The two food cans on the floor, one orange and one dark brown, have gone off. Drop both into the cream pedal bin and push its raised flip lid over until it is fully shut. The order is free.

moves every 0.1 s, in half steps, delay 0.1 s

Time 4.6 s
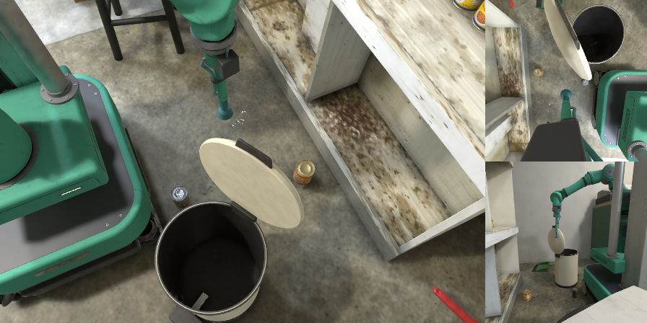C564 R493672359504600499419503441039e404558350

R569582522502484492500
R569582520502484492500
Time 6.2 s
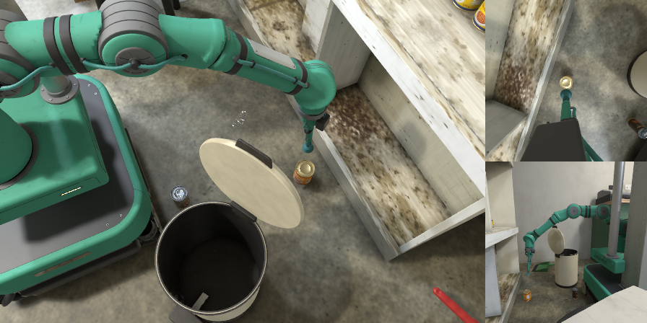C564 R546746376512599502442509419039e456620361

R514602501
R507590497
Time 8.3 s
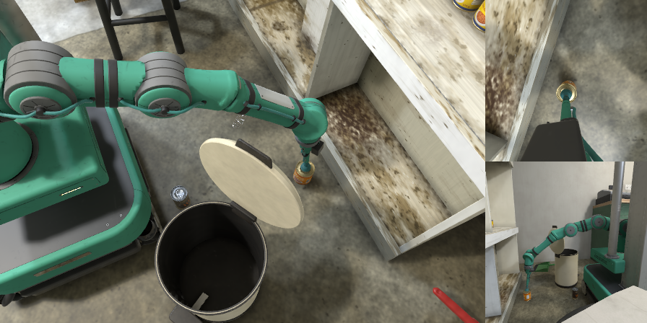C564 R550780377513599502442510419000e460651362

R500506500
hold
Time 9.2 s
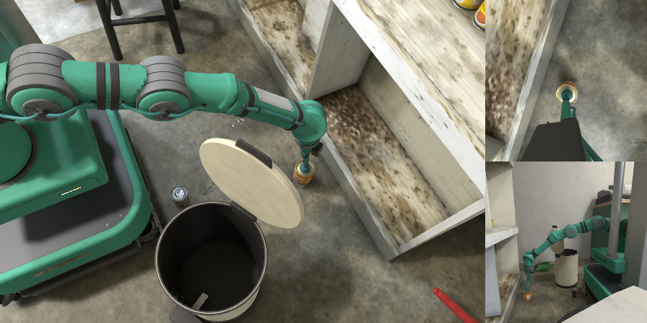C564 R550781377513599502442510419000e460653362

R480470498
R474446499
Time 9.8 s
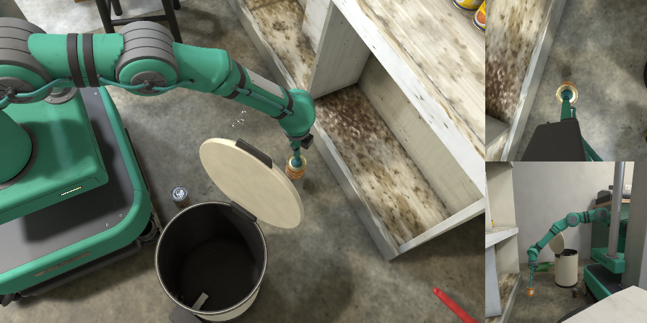C564 R539765377515599503442511419000e456627361

R450430494
R443434490
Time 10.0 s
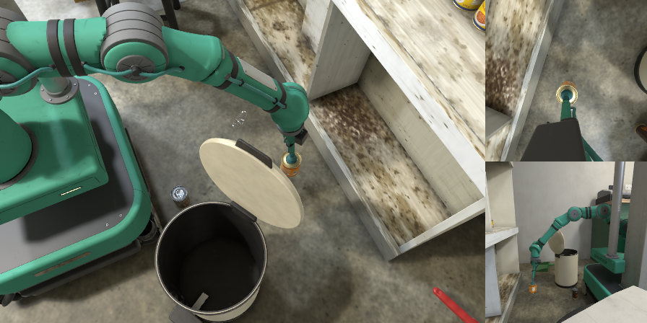C564 R534758376515599503442511419000e452617361

R435434487
R430436484
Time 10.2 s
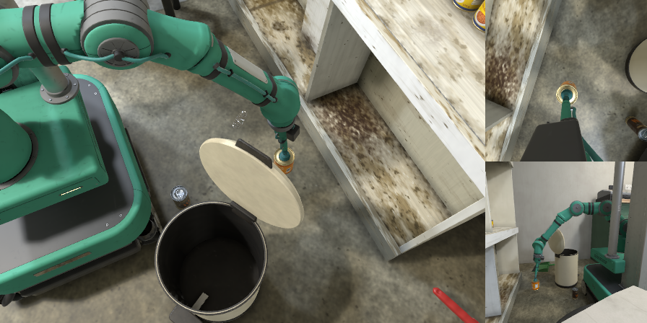C564 R529753375515599503442511419000e450612361

R426436481
R421436478
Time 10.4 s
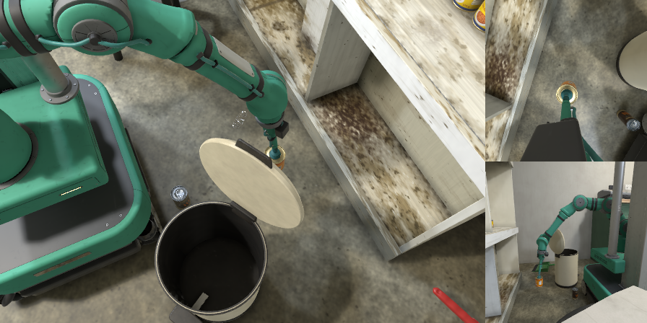C564 R519744373515599503442511419000e442598359

R417434477
R415434477499502504500
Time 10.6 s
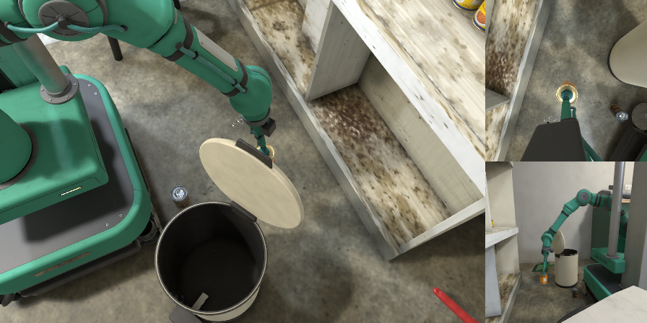C564 R509737370515599503442511419000e435589357

R413434476499504506500
R415432479
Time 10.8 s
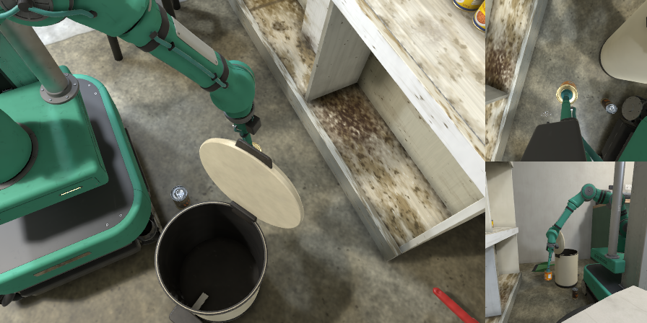C564 R500730368514599502441510420000e428581355

R415434477499502504500
R418432473499504506500
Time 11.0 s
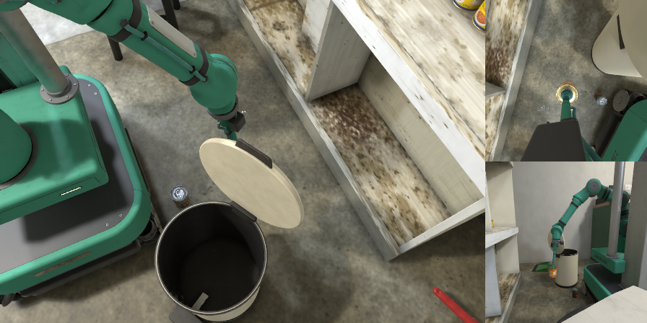C564 R491723365513599502440510420000e419574354

R419432467499504506500
R425430458499504506500
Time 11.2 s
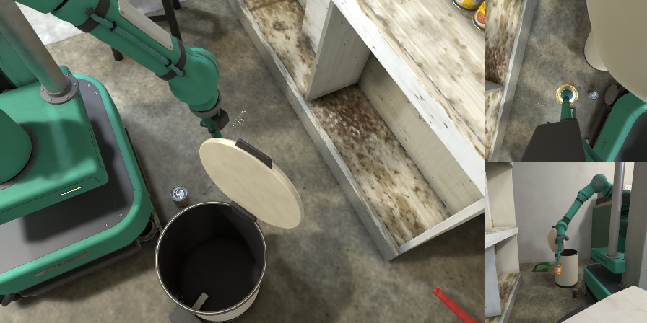C564 R482716362512599502439508421000e410567351

R431432449501506506500
R437432440501506506500
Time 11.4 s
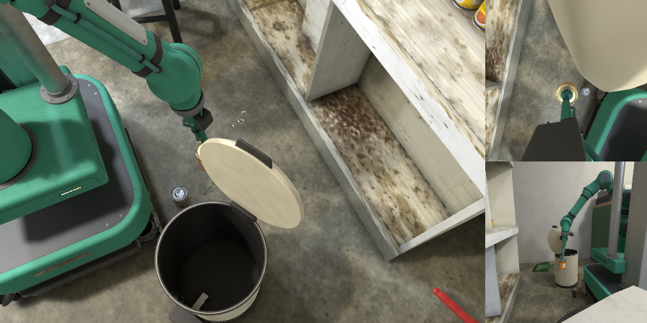C564 R476710358511599502438508422000e405565350

R444434432499504506500
R452434425497504505500
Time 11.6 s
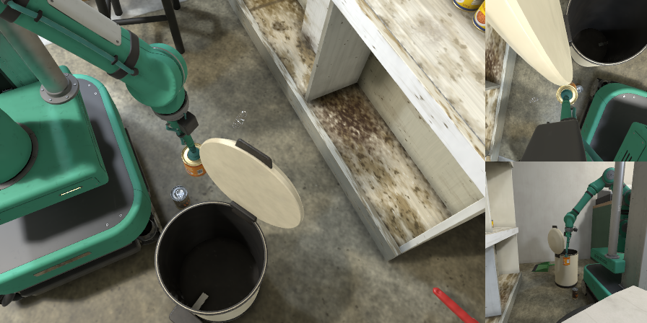C564 R467702349509600502436507424000e392558345

R457436420497506505500
R462438415499506506500
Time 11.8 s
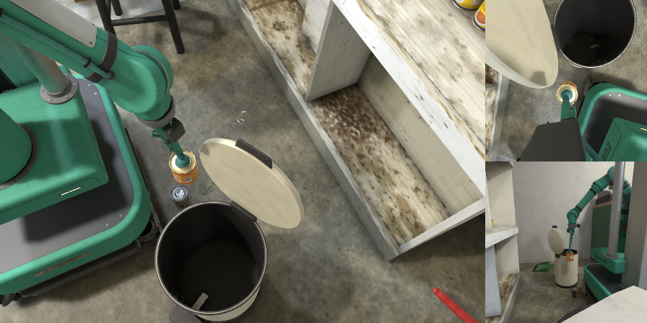C564 R463697343508600501435506425000e388556344

R469442410499504506500
R493454405497504505500
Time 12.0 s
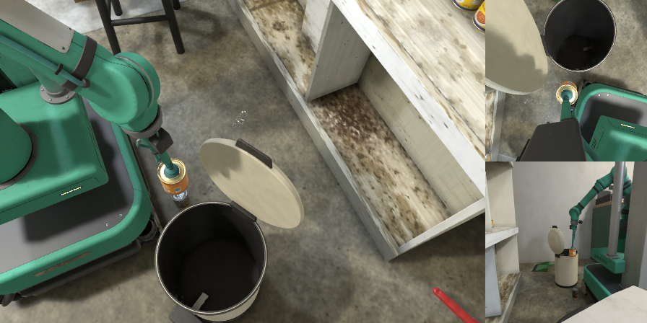C564 R459689331506600502433505426000e380553342

R518470400497506505500
R542494402
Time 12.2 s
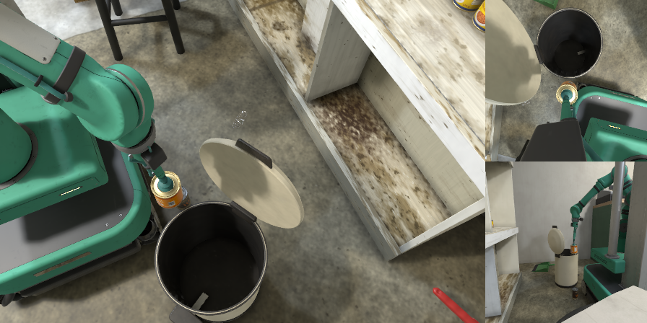C564 R459686323504600501432504427000e380553341

R561514410497504504500
R569534420497504504500
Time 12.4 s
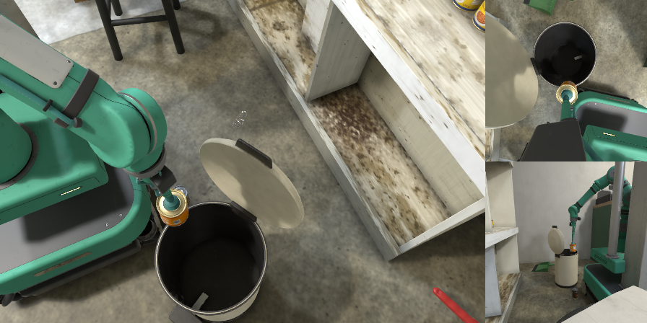C564 R466687311502600501430502428000e390555336

R568548426498504502500
R560566435498504500500
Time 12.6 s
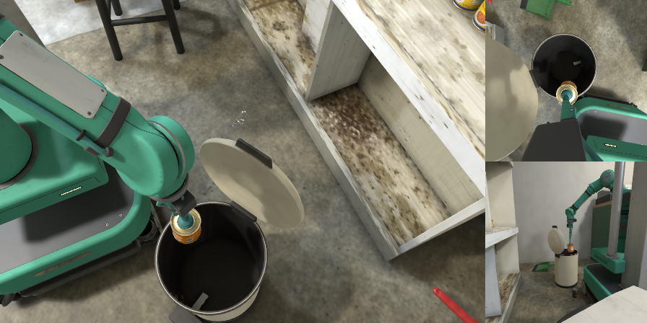C564 R473693303500600501429501429000e401559331

R550580445498502500500
R535594458
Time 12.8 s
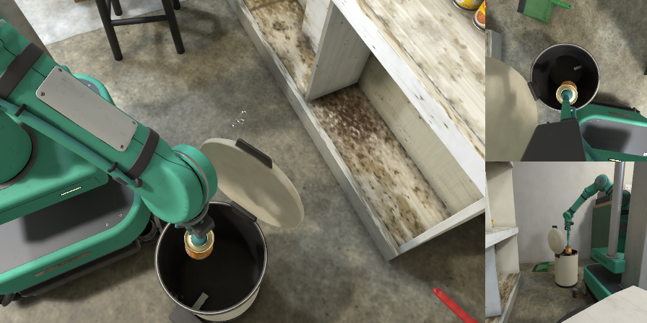C564 R478699299499600501428500430000e405562328

R527602469
R522604474
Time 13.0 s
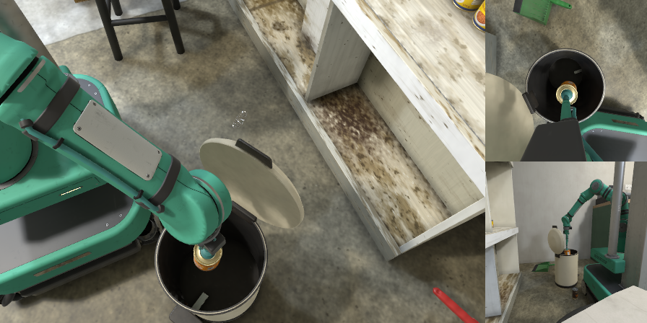C564 R481709295499600501428500430000e413568324

R517604475
R515598476
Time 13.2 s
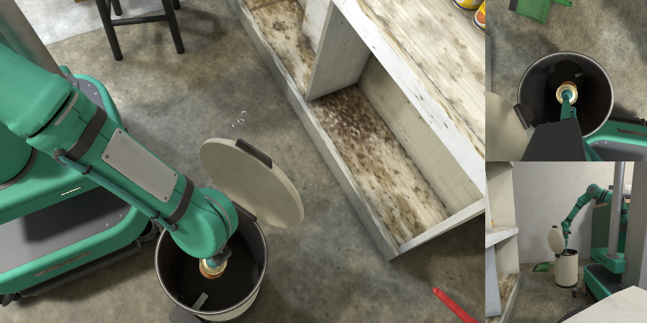C564 R483724291499600500428500430000e423578319

R514586480
R511564486
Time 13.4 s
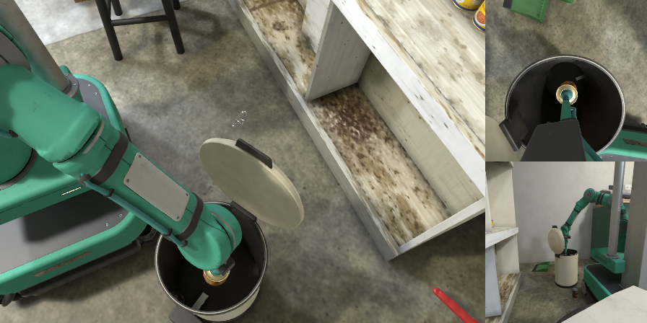C564 R485733289499600500429500430000e427585316

R508542491498502498530
R503520495
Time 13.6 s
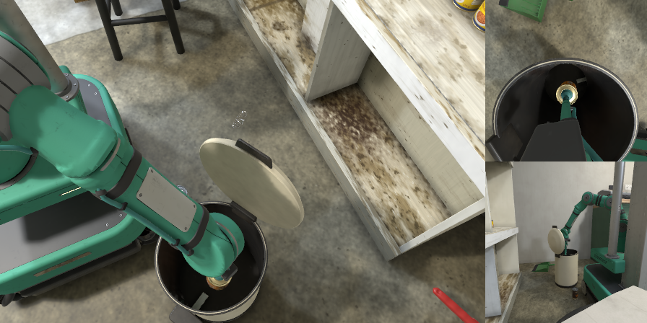C564 R485738288500600500428500431000e430588314

R500506498
hold
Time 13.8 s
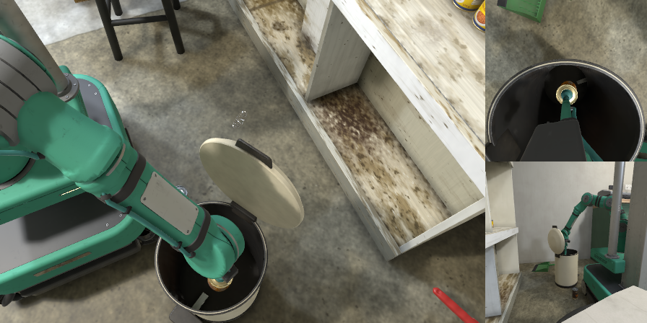C564 R486739288500600500428500431039e430589314

Re515490495
Re516490491
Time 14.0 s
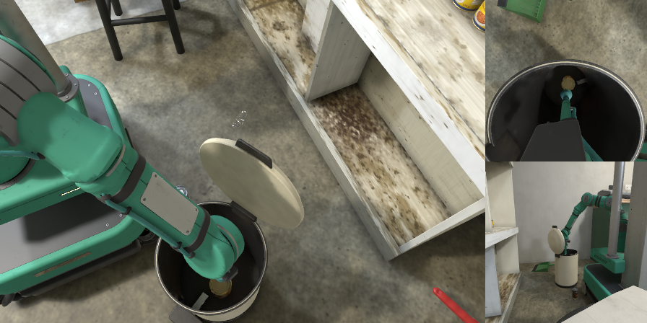C564 R485739288500600500428500431039e430588314

R500498500
hold
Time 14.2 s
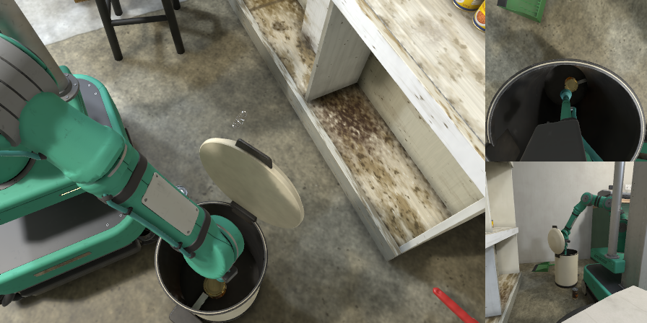C564 R486740288500600500428500431039e431588314

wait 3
R500496500
hold
R500496500
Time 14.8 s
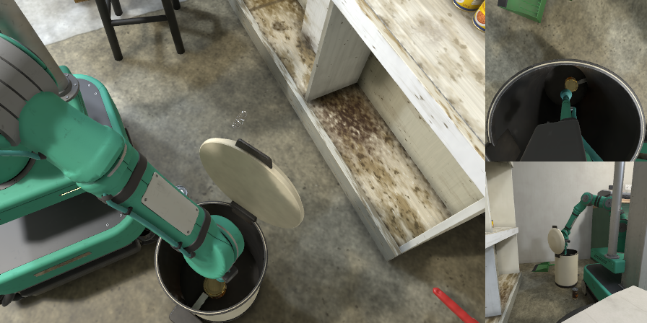C564 R486739288500600500428500431039e431588314

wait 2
R500476500
R500452500
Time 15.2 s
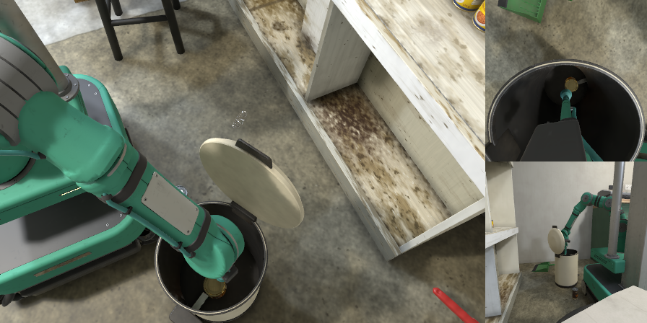C564 R486739288500600500428500431039e430587314

R500424500
R498404502
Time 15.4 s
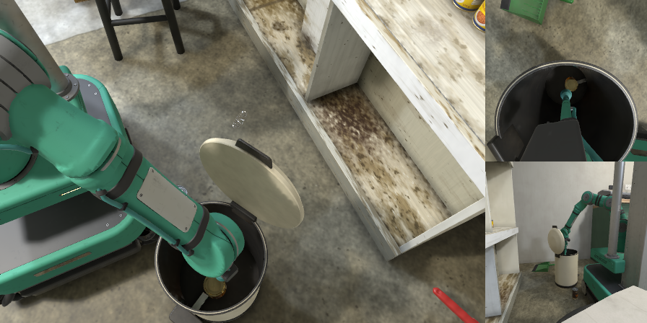C564 R486734288501600499428500431039e429585315

R500388500502498500500
R497388504
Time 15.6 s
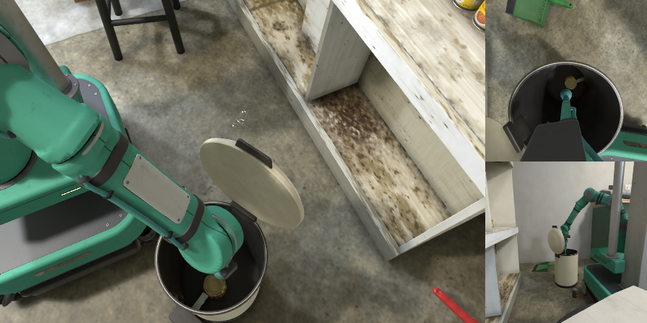C564 R486721288501600499428500431039e422575318

R491392514
R482402531500498502500
